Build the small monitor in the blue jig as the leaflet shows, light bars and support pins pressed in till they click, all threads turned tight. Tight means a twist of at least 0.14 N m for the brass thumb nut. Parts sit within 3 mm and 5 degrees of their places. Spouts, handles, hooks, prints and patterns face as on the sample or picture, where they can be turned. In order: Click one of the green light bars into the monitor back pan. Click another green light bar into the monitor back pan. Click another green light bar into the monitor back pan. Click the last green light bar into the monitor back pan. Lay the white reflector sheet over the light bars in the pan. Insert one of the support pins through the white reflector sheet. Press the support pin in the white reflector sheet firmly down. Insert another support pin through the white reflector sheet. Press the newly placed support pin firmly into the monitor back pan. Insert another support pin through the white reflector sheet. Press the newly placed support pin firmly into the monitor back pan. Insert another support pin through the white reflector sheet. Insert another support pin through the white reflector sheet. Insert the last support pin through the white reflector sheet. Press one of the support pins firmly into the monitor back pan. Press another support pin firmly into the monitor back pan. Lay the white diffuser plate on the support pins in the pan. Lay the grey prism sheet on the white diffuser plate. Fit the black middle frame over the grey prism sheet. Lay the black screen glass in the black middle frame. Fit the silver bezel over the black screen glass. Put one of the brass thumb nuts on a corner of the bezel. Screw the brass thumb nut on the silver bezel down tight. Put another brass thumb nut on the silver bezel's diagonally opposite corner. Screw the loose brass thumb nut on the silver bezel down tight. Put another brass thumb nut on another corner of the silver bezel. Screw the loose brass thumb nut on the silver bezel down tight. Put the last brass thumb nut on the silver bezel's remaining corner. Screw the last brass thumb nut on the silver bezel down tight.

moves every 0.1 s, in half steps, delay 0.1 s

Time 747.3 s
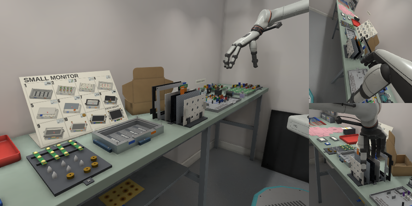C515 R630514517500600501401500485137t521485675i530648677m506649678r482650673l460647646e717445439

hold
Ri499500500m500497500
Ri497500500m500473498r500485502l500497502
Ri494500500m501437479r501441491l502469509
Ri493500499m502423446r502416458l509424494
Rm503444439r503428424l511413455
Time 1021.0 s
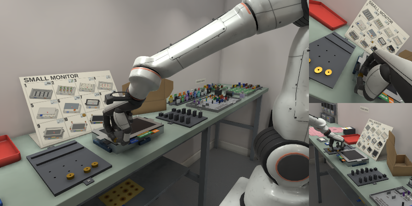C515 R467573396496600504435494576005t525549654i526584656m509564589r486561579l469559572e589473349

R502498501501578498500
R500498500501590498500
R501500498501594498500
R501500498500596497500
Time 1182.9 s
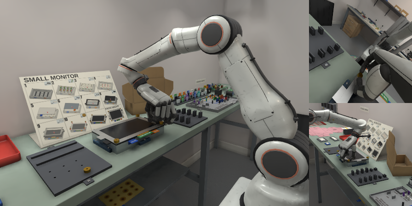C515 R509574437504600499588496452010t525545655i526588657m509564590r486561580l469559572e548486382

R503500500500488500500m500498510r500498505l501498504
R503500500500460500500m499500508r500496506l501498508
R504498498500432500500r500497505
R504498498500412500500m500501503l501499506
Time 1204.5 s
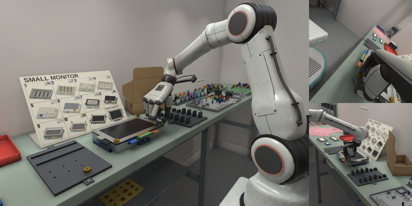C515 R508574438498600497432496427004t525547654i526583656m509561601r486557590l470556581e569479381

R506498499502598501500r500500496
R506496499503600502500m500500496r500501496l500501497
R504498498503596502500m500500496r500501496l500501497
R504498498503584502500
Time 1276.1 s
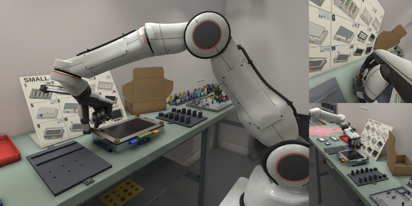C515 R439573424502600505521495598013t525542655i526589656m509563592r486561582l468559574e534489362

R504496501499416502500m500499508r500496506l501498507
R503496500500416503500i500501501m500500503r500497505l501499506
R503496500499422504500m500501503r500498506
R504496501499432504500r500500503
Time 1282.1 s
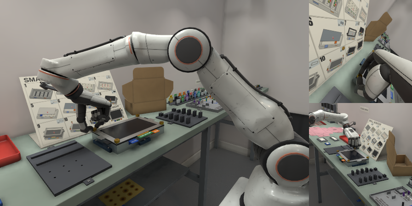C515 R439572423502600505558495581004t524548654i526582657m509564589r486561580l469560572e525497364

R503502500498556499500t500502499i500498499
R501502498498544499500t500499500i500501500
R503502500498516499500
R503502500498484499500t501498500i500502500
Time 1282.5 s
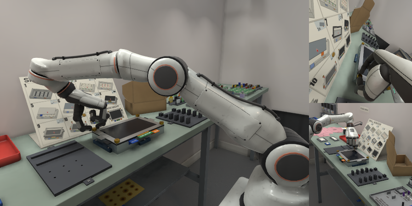C515 R439573423503600504583495556005t524548654i526583657m509564589r486561580l469560572e512512370

R506500499498460499500t501497500i500502500
R504500501500446500500t500496500i499504500
R503498500499438502500t500495500i499506500m500498507r500497504l501497504
R503496500499432502500t500497500m500497510r500496506l500498504
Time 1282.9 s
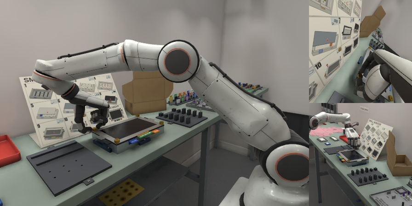C515 R439573423503600504561495579010t525544654i525586656m509564589r486561580l469560572e519503367

R504496501500426503500t500500501m500498512r500499507l501497508
R504496501500424503500m500500509r500499504l500499504
R503494500500420503500m500500506r500500503
R502496501500418503500t500501500r500500503l500500502
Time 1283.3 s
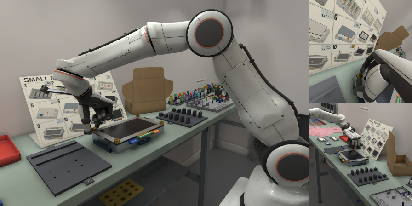C515 R439573424502600504510495599012t525543655i525591657m509562602r486558587l469556580e535488362

R504496501500416503500m500500502r500500503
R503496502499418504500r500500503l501500502
R503496502499424504500r500500503l501500502
R503496502499438504500r500500503l501500502
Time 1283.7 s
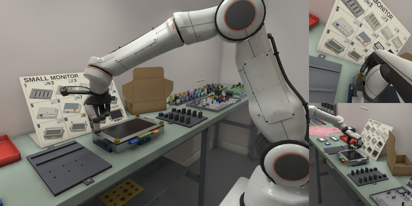C515 R439573424499600504456496590012t525543655i525591657m509561605r486558590l469556581e552479361

R503496502499446504500l500500502
R502496501500454503500r500499502l500499502
R502496501500458503500
R503496502499462502500
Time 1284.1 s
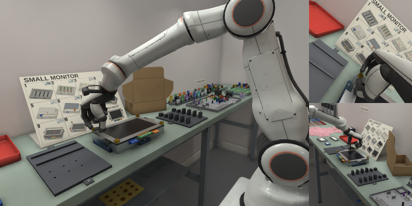C515 R439573424497600504420495560012t525544655i525591657m509562605r486557594l469555584e558477362

R502496504499464502500
R500496503499462502500
R500496503498460503500
R502496501498460503500
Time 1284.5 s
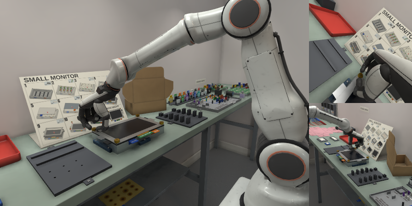C515 R438573424496600503407496535012t525544655i525591657m509562605r486557594l469555585e558478365

R502498501499456502500
R500496500499452502500
R500498500497446500500
R500498500497440500500
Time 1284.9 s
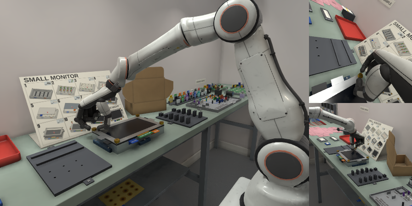C515 R438573424496600502400496501012t525544655i525591657m509562605r486557594l469555585e556479370

R500498503497434500500
R499496502497424500500
R500498500497418500500
R501500498497418500500
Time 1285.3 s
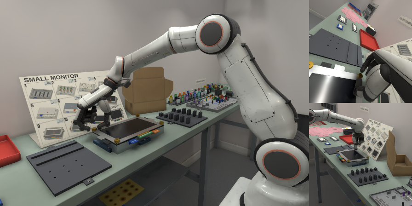C515 R438573424496600500413496451012t525544655i525591657m509562605r486557594l469555585e547486380

R502500501497422500500
R500498500497428498500t499504500i500495500
R501498498498436496500
R501500498498452496500t500504500i501495500
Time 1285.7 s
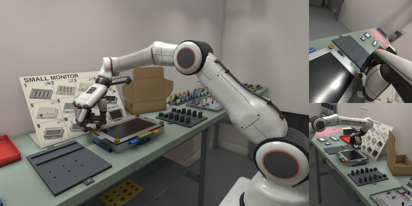C515 R438573424496600498454496411009t524545655i525588657m509562605r486557594l469555585e533501391

R501500498497476498500t501503500i501495500
Ri500499500
Rt500499499i500499499r500500499
Rt500501498i500497498m500500498r500501497l501501498
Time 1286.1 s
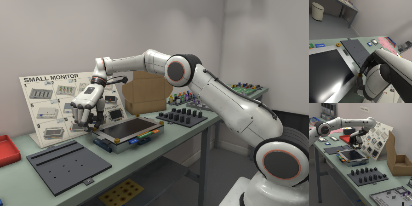C515 R438573423498600496468496405005t524548655i525586657m509562605r486557594l469555585e526511395

R503500500500508500500t500504497i501494497m500499495r500500496l501501496
R504498501500528500500r500500496
R504496501500548500500t501505498i501494498m500500495r500500496l501501496
R504498501502564501500t501505499m500500495r500500496l501501496
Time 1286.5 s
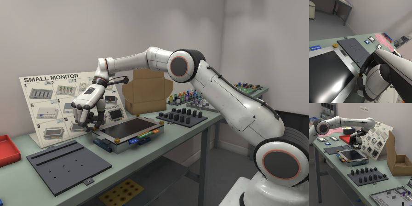C515 R438573423498600496455496411003t524548653i526584656m509561600r486557590l470556581e528507394

R505498504502574501500r500500496
R506496502500580503500m500500496r499501496l500501497
R506498502502584504500m500500496r499501496l500501497
R507498500503582502500t502506498m500500496r499501496l500501497
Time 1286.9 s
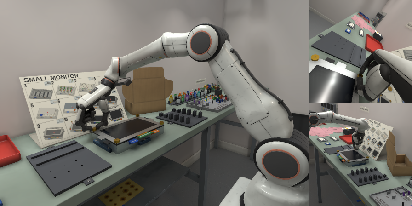C515 R438573424497600497414496448002t524548654i526583656m509561595r486558585l470558577e541491385

R507498500503576502500m500501496r500501496l500501497
R506498499503568502500
R504498501503556502500i501495498m500502498r500502498l500501498
R504500501504550501500
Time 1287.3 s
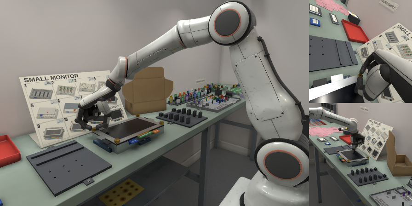C515 R438573424496600499400496501003t524549654i526583656m509562590r486559581l469559573e553481373

R506500499504546501500
R506500499504542501500t502504499m500501499r499502499
R506500499503540500500
R506500499502538501500
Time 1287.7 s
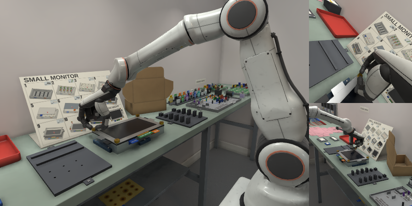C515 R438573424496600502406495534003t524549654i526583656m509564589r486561580l469559572e558478366

R504500498502536501500
R504500498501536498500
R504500498501538498500
R506502499501542498500
